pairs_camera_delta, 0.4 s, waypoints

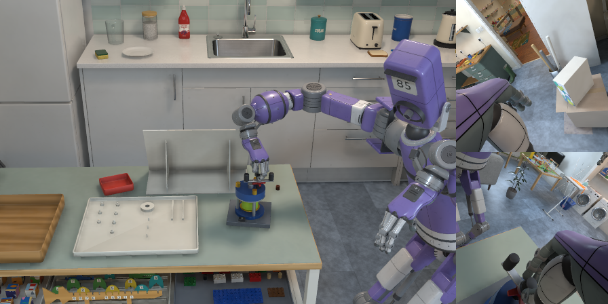R 113 82 1963, -1 88 47, 45 43 -78, 12, tips 14 32 124, 24 58 125, 7 60 125, -10 43 56. L 401 198 1294, -2 88 47, 83 -25 50, 96, tips 15 12 123, 21 -106 124, 4 -106 125, -13 -107 122. Base. Camera 1169, 2 -88 -47

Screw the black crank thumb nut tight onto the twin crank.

R: position x=-1 y=+1 z=+0 rotation rx=-0.9 ry=+19.7 rz=+10.6 grip=-12 thumb thumb_x=+3 thumb_y=+12 thumb_z=-3 index index_x=-1 index_y=-5 index_z=-1 middle middle_x=-1 middle_y=-3 middle_z=-1 ring ring_x=+0 ring_y=+0 ring_z=+0 | L: position x=+0 y=-1 z=-1 | base forward=+0 left=+0 turn_left=+0.0
